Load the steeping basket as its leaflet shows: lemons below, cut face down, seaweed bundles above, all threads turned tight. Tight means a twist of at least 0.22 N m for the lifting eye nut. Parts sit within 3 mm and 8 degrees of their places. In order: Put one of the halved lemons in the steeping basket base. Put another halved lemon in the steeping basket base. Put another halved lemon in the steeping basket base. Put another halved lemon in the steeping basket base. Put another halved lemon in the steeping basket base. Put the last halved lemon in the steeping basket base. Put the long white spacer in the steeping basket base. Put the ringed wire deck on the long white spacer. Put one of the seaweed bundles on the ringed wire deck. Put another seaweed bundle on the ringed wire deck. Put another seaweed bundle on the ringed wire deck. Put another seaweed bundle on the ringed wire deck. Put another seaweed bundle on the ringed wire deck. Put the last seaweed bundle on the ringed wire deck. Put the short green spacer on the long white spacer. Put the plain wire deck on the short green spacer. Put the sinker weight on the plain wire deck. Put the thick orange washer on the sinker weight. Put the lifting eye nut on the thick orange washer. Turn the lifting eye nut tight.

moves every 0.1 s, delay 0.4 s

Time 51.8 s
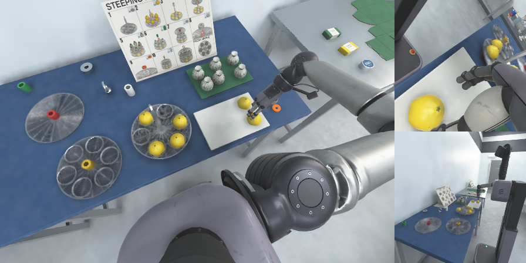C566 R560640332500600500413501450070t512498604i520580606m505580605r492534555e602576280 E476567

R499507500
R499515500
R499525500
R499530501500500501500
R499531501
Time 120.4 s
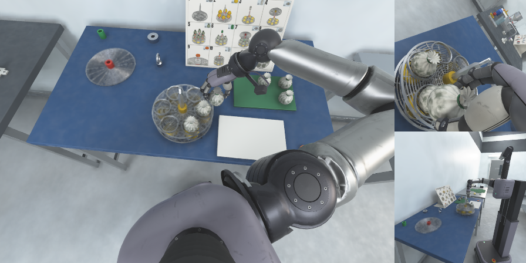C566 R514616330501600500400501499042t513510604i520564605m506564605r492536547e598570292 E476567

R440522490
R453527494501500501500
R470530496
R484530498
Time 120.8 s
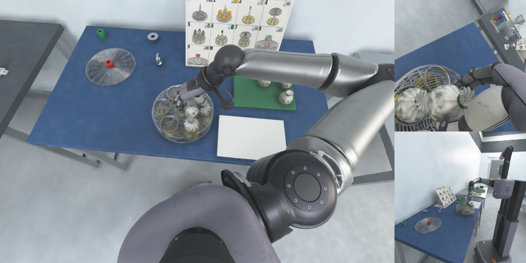C566 R490619321501600500400501499041t513510605i520563605m506564605r492536547e583568310 E476567

R493522498e495522502
Re498520500
R499505499
hold
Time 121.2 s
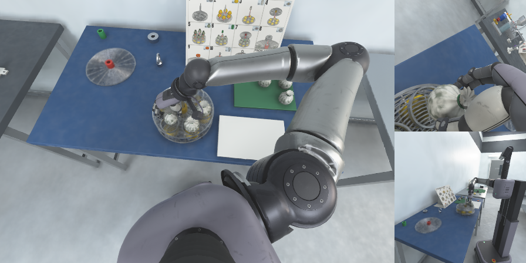C566 R477626319501600500400501499041t513510605i520563605m506564605r492536547e573569318 E476567

hold
hold
R499505500
R498511500
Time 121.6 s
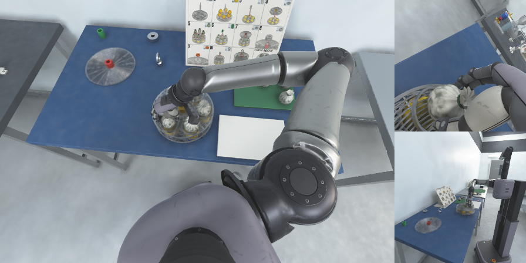C566 R476631318500600500400500499041t513510605i520563605m506564605r492536547e571573319 E476567

R498515499
R498516499t501509499i500496500m499496499
R498512499t500503500i500499500m500498500
Rt500499500i500501500m500501500
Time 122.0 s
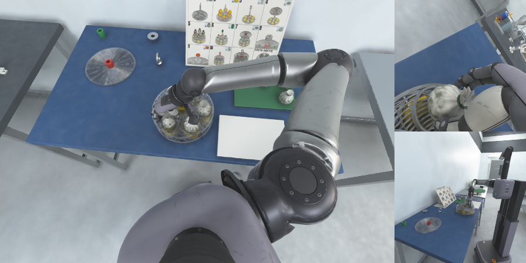C566 R476631319500600500400500499041t513510605i520563605m506564605r492536547e572574319 E476567

Rt500498500i500502500m500502500
Rt500497500i500503500m500504500
Rt500496500i500504500m500504500
Rt500493500i500509500m500509500r500499504
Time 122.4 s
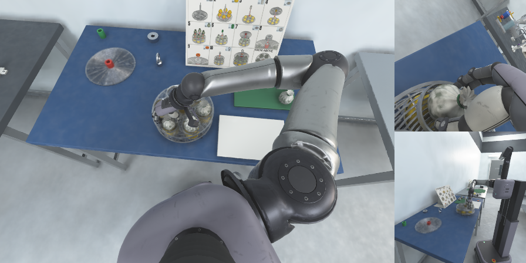C566 R475636319500600500400500499042t513510604i520564605m505564605r492536547e571575319 E476567

Rt500495500r500498505
Rt500498500r500498506
Rt500501500r500499505
Ri500501500r500500504
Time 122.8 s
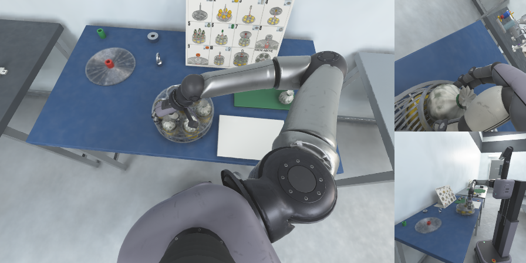C566 R475637319500600500400500499048t513506605i520567605m506568606r492536547e570576319 E476567

hold
hold
R500489500
R501478500
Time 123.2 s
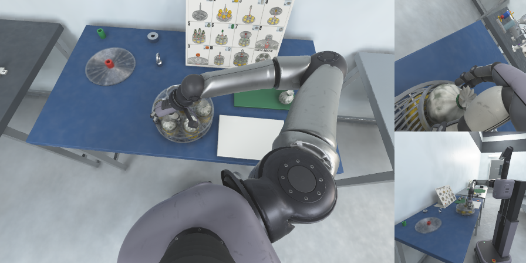C566 R475637319500600500400500499060t513502605i520574605m506575606r492534553e570576319 E476567

R505463502
R513454504500501500500t500496500i500505500m500504500
R527449508500503500500t500495500m500505500
R540448511500505500500
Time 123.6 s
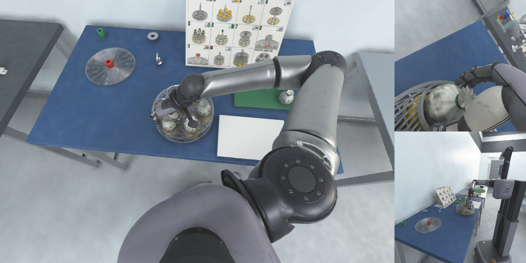C566 R475636319500600500400500499059t513503605i520575605m506575605r492534555e570575319 E476567

R550448514500506500500
R555450515500507499500
R558453517500507499500
R561458518499508499500
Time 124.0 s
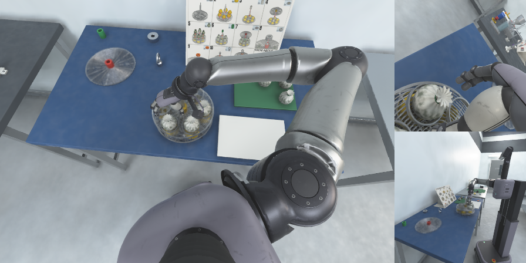C566 R480622321500600500400500501067t513500605i520579605m506579606r492534555e575570317 E476567

R565465520499508500500
R569473520499509500500
R572481521500509500500
R573488522500509499500e522508456
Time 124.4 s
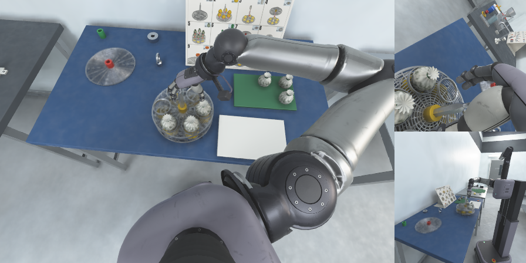C566 R497608326500600501400500508069t513498605i520580605m506580605r492534555e588567305 E476567

R574493522500509499500
R574497523499509499500
R575500523500509499500
R574503522500509499500
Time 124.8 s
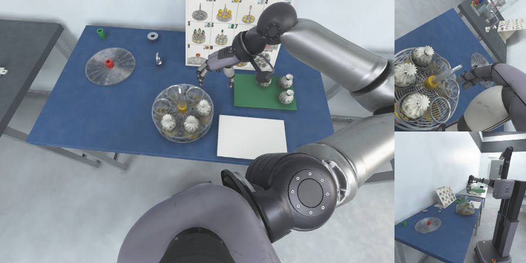C566 R517599333500600500401500517069t513498605i520580605m506580605r492534555e598569290 E476567

R574508522500509499500
R572514521500509500500
R570522521500509500500
R567530520500509499500
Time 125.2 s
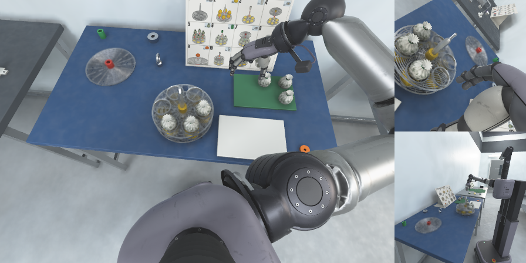C566 R540599340500600500404500526069t513498605i520580605m506580605r492534555e603572279 E476567

R563539519500508499500
R558546518500507499500
R553552516500507499500
R550556515500506499500
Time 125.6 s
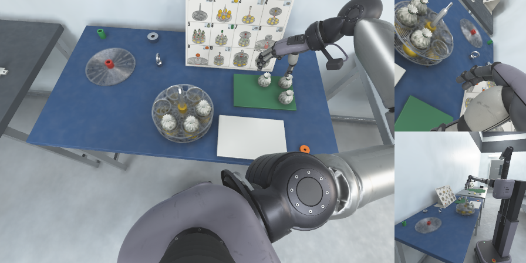C566 R562603347499600500406499535069t513498605i520580605m506580605r492534555e605574272 E476567

R547557514500506499500
R543554513500506499500
R536546511
R528535508501504499500
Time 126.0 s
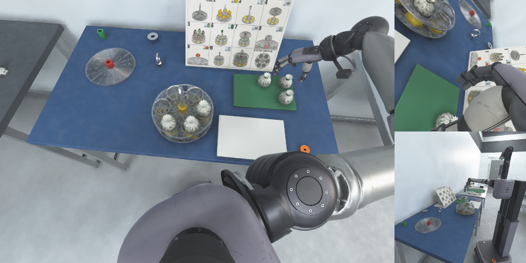C566 R582619353499600499410500543069t513498605i520580605m506580605r492534555e604575273 E476567

R518522505
hold
hold
R500500500500500499500
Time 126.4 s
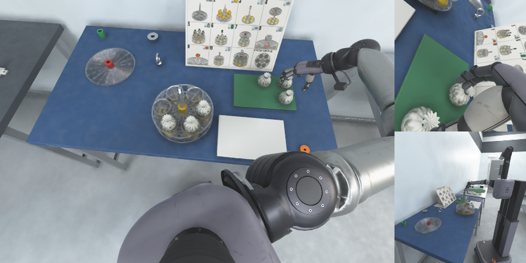C566 R593633357499600499412500547069t513498605i520580605m506580605r492534555e603575277 E476567

hold
hold
R498508499
R497517498
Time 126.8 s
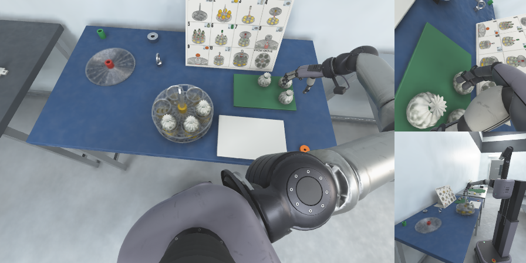C566 R597638358500600500413500549069t513498605i520580605m506580605r492534555e602575280 E476567

R496527498
R497533498
R498533499500501500500
R499530499t500504500i500496500m500496500
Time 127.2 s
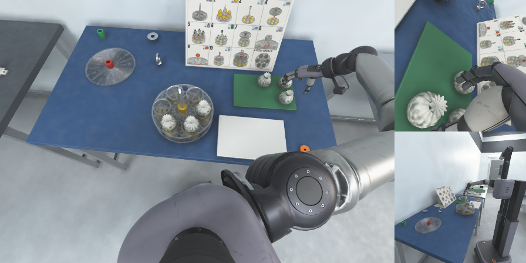C566 R596638358500600500413500549069t513498605i520580605m506580605r492534555e602575280 E476567

R499521499t500505500i500495500m500495500
R499513499
Rt500504500i500495500m500495500
Rt500504500i500495500m500495500
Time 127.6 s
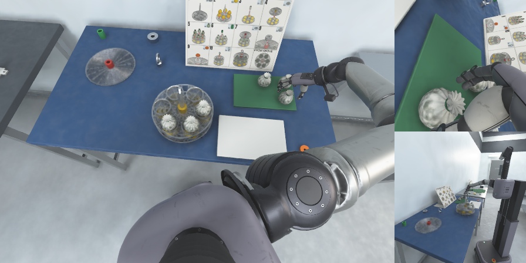C566 R596648358500600500413500549069t513498605i520580605m506580605r492534555e601575282 E476567

Rt500504500i500495500m500495500
R499499500t500504500i500495500m500495500
Rt500504500i500495500m500495500
Rt500504500i500499500m500495500
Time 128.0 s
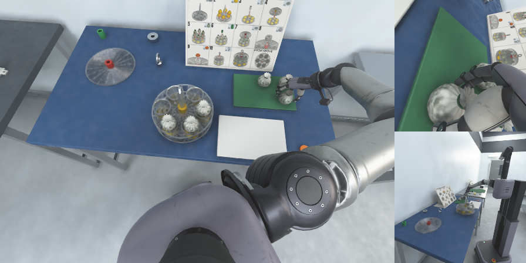C566 R596653357500600500413500549058t513504605i520574605m506574606r492534555e600575285 E476567

Rt499500500m500499500
Rt500505500i499498500m500498499
Rt500509500i499495500m500496499r500500498
Rt501513499i499494499m500495498
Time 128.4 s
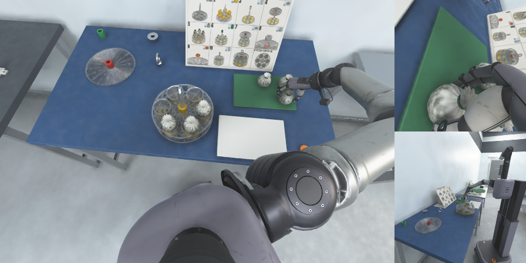C566 R596653358500600500413500549049t513507605i520569605m506568606r492534555e600575285 E476567

Rm500495499r500500497
Ri500494499m500494499
Rt500511499i500493500r500500498
R498498500m500494499r500500498
Rr500500498
hold
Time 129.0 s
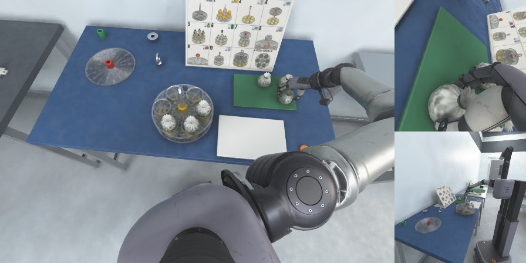C566 R596653358500600500413500549046t513509605i520568605m506567605r492534553e600575285 E476567

Ri499495499r500500498
hold
Rt501513499i499494499m499493499r500501498
hold
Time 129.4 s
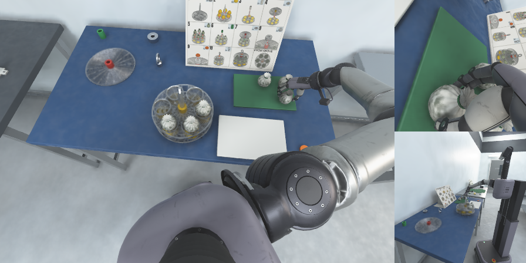C566 R596653358500600500413500549043t513510605i520566606m506566605r492534550e600575285 E476567

R499494499
R499486500
R492477499i500494499r500501499
R481470498
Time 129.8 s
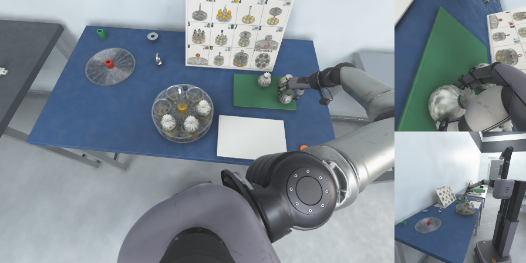C566 R596653358500600500413500549042t513511605i519565605m505565605r492535548e600575285 E476567

R465469497
R450472497
R438477497
R432481497
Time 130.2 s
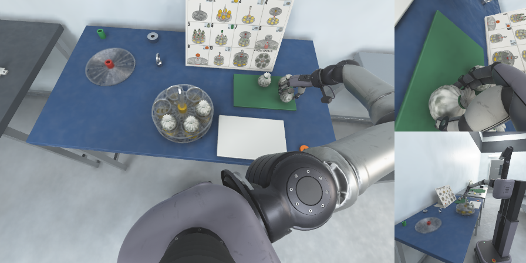C566 R595649358500600500413500549041t513511605i519565605m505565605r492536548e601575283 E476567

R429483497
R428483496
R428483496
R428483495
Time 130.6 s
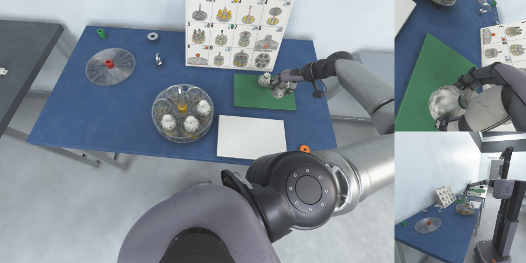C566 R580641357500600500413501549041t513511605i520565605m505564605r492536547e603575278 E476567

R428483496
R428484496
R428484496
R427484496
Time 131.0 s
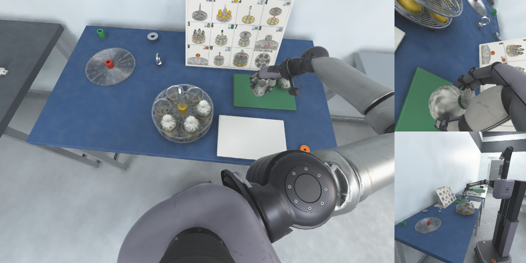C566 R559636356501600500413501549041t513511605i520565605m505564605r492536547e603574278 E476567

R427484495
R428483496t499511498i500495500m500495499
R428483496
R429484496
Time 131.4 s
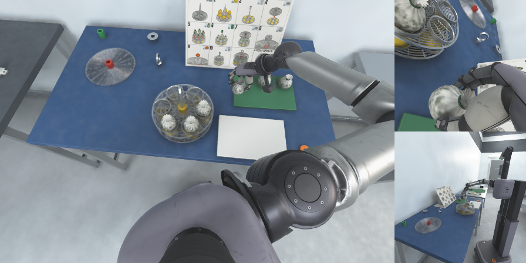C566 R538631354501600499413501549041t513511605i520565605m505564605r492536547e601573285 E476567

R435490495e471495539
R445500496e473498534
R460511496e478502525
R476520497e485504517
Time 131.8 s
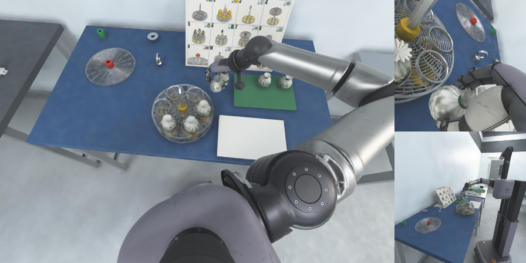C566 R516626353501600499413501549041t512512604i520565605m505565605r492536547e595571296 E476567

R488520498t502511499
R496515499
hold
hold
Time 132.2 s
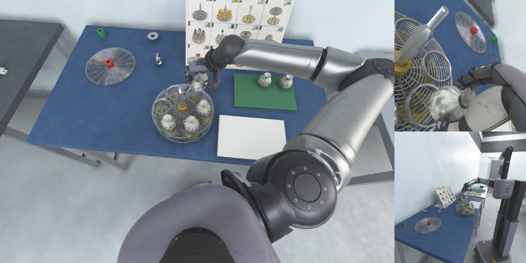C566 R500626352501600499413501549041t512512604i520565605m505565605r492536547e586569307 E476567

R499500499501499500500
hold
hold
R500499499500500500500
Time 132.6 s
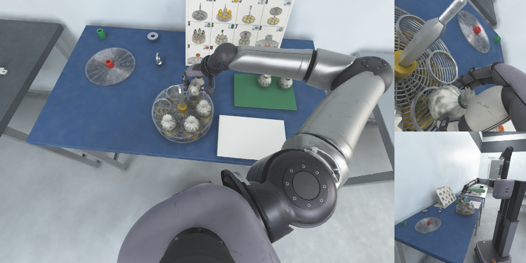C566 R498631352500600499413501549041t513512604i520565605m505565605r492536547e584570310 E476567

R500502499
R500508498
R500513498
R500516498
R500514499t500506500i500497500m500497500
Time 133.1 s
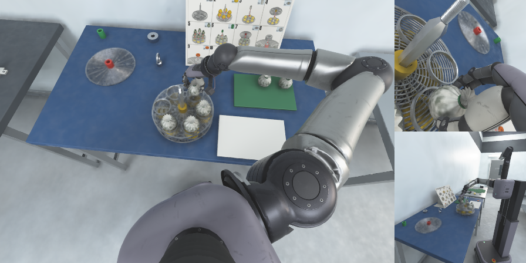C566 R498631352500600500413500548041t513511604i520565605m505565605r492536547e584570310 E476567

R500509499t499500500i500499500m500499500
Rt500499500i500502500m500502500
Rt500498500i500503500m500503500
Rt500497500i500504500m500504500
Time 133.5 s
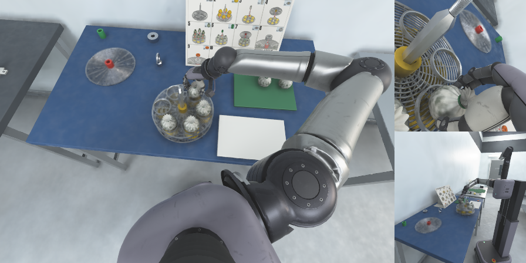C566 R498634351500600500413500549041t513511604i520565605m505565605r492536547e584571310 E476567

Rt500493500i500508500m500508500r500499502
Rt500493500m500508500r500499504
Rt500496500r500498505
Rt500499500r500499505
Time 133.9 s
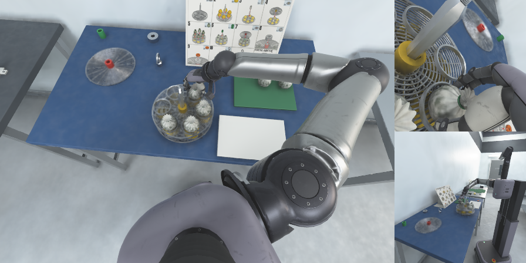C566 R499637351500600500413500549045t513509604i520567606m505567606r492536547e583571310 E476567

Rr500499504
Rr500500503
hold
Rr500500501
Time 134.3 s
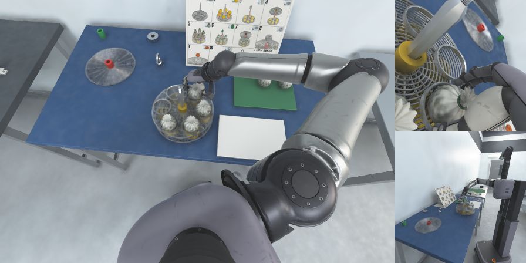C566 R499637351500600500413500549059t513503605i520574606m505575606r492535551e583571310 E476567

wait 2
R499490499
R500481500
R505471505500499500500
R514468513500498500500t500496500i500505500m500505500
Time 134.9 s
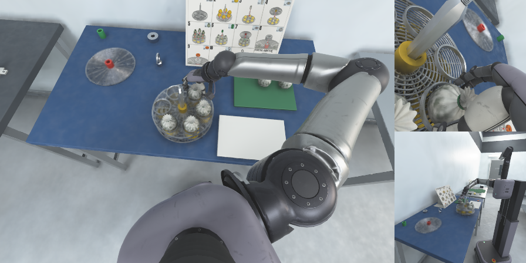C566 R499637351500600500413500549060t513503605i520575606m505576606r492534555e583571310 E476567

R528478524500496500500t500495500i500506500
R540491533500495500500t500496500
R551502538500494500500
R557507538500493500500
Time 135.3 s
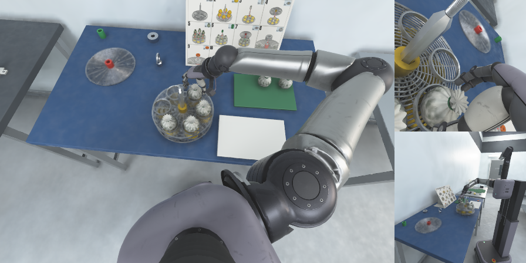C566 R499631352500600500412500548060t513503605i520575606m505576606r492534555e584570309 E476567

R562509536500493500500
R564509532501493500500
R566509528501493500500
R567509524501494500500
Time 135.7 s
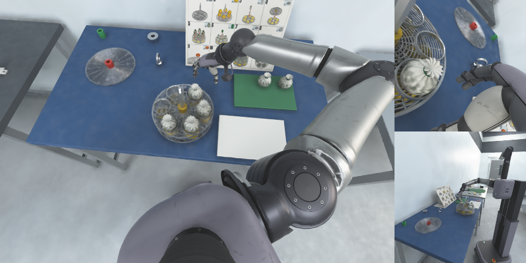C566 R511628362500600499410500544070t512498605i520580606m505580606r492534555e587569306 E476567

R568509520501494500500
R569509517500494500500
R571509513500494500500
R571508510500494500500
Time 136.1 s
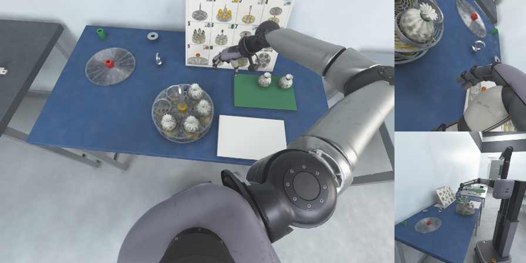C566 R531631372500600499407500537070t512498605i520580606m505580606r492534555e589570304 E476567

R569508506501494499500e495508504
R564507504501495499500
R553505501501496499500
R541504500500497500500
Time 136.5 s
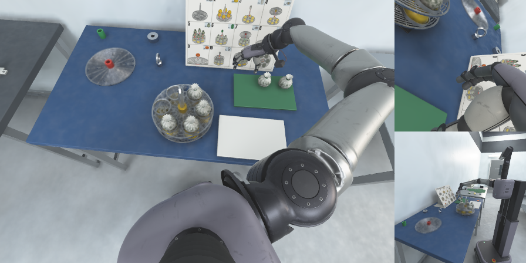C566 R552634378499600499405500531070t512498605i520580606m505580606r492534555e589571304 E476567

R525502500
hold
R504500499500499499500
R501499499
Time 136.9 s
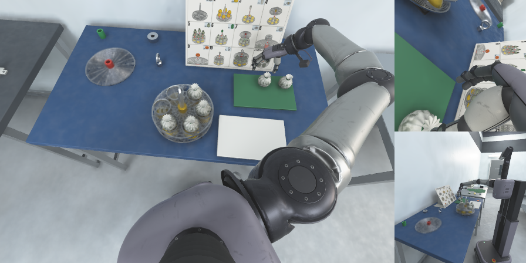C566 R571637380500600500404500526070t512498605i520580606m505580606r492534555e588573305 E476567

hold
hold
R500508500
R500517500
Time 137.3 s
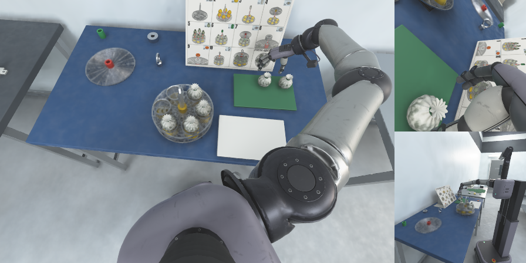C566 R576637380500600500403500525070t512498605i520580606m505580606r492534555e586575307 E476567

R500528500
R500533500
R500533500
R500529499t500504500i500497500m500496500
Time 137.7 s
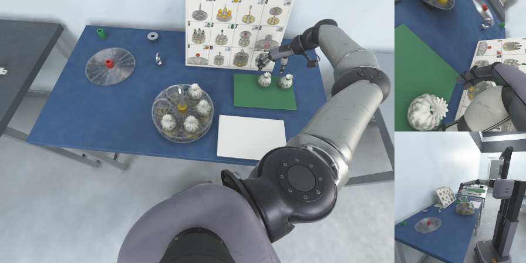C566 R576638380500600500403500525070t512498605i520580606m505580606r492534555e586575307 E476567

R499521499t500505500i500496500
R499513499m500496500
Rt500504500i500496500m500495500
Rt500504500i500496500m500495500
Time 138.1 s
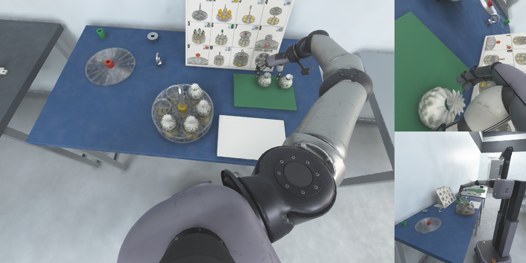C566 R576648380500600500403500525070t512498605i520580606m505580606r492534555e582579310 E476567

Rt500504500m500495500
Rt500504500i500496500m500495500
Rt500504500i500496500m500495500
Rt500504500i500496500m500495500
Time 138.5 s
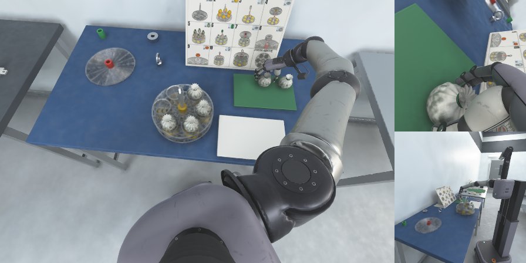C566 R576653380500600500403500525059t513504605i520576606m505575606r492534555e580582312 E476567

Rt500499500i500496500m500500499
Ri500496500
Ri500496500
Rt500504500i500500499m500498500
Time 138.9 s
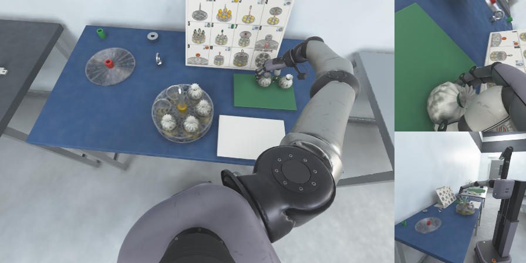C566 R576653380500600500403500525050t513507605i520570606m505570606r492534555e579582312 E476567

Rt500509500i500499500m500496500r500500499
Rt501514499i499497499m500494499r500500497
R499493499t501512499i499495500m500494499
R499483499t501511499i499493499m500493499
R491474501500499500500t500511499m500492499r500500498
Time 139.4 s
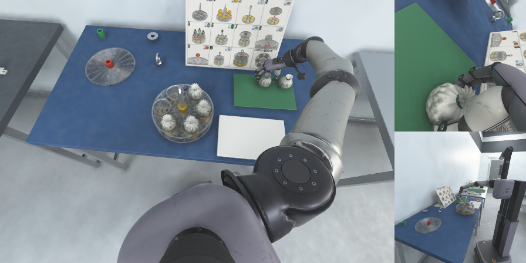C566 R576653380500600500403500525050t513506605i520568606m505570605r492534555e580582312 E476567

R476469505500497500500r500500498
R459470510500495500500m500494499r500500498
R442475514500493500500
R432479515500491500500i500495500r500500498
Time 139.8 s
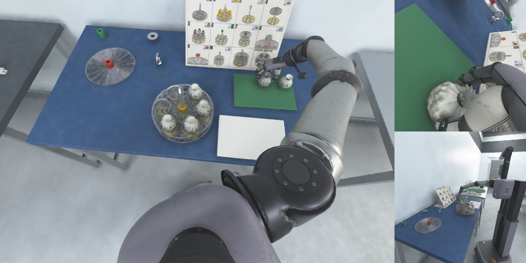C566 R576651380500600500403500525046t513510605i520568605m505568605r492534552e580581311 E476567

R426482512500490500500e482495514
R424483506500490500500e484497512
R424483498500489500500t501512499i500494500m500493499r500501498e487496509
R424483491501489500500
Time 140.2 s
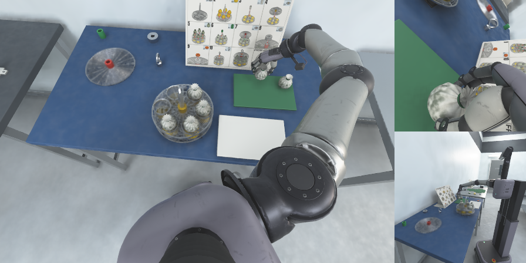C566 R567643383500600500402500521044t513510605i520567605m505567605r492534550e581576311 E476567

R424482486501489500500
R424483482501489500500
R425483480500489500500r499501500
R426483477500488501500
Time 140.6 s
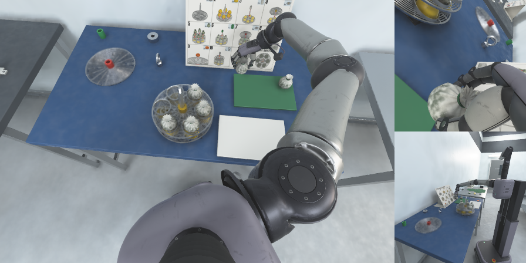C566 R542637385500600499400500509043t513511605i520566605m505566605r492534548e575574316 E476567

R427483475500489501500
R429483469500489501500
R432483464500489500500e483493509
R436484457500489500500
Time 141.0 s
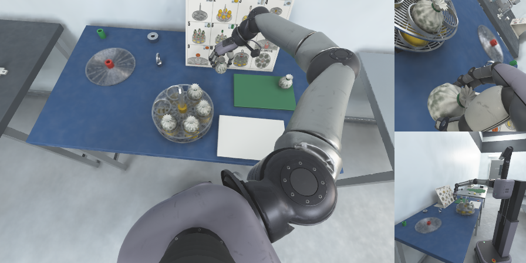C566 R522633381501600500400501498042t513511605i520565606m505565605r492535547e573572318 E476567

R440484451500490500500
R447489451500491500500
R455498456500492501500
R467510466500494501500
